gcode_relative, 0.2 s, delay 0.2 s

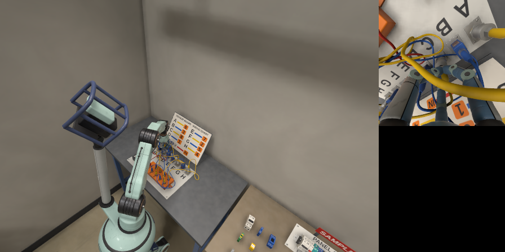R 467 308 79, 1 1 -100, 94 34 1, 2, tips 0 -4 144, 7 5 146, -13 6 146. Base. Camera -209 -497 1191, 60 48 -64, 67 -74 7

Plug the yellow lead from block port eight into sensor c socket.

G91 G1 X-0.3 Y0.1 Z2.8 A0.0 B0.0 C0.0 S37.8
M100 (thumb) 0.0 -9.0 1.8
M100 (index) 10.5 6.4 3.0
M100 (middle) -9.5 5.8 3.3
